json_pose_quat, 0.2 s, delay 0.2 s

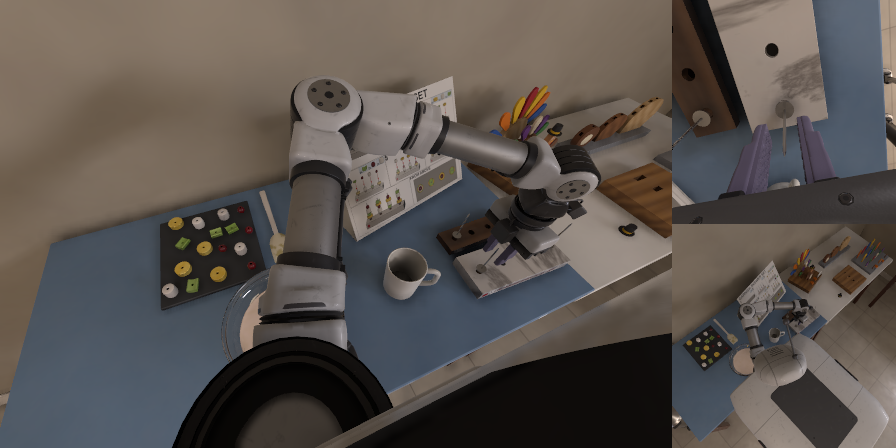R 400 -458 107, 1 0 -100, -100 3 -1, 25. Base. Head -22 52. Camera 240 -28 606, 57 -23 -79, -38 -93 0
{"arm": {"position": [0.400, -0.458, 0.107], "rotation": [0.002, -0.695, 0.719, -0.002], "gripper": 0.025}, "base": [0.000, 0.000, 0.000], "head": [-0.385, 0.908]}

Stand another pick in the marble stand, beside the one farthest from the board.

{"arm": {"position": [0.409, -0.473, 0.154], "rotation": [0.002, -0.695, 0.719, -0.001]}}
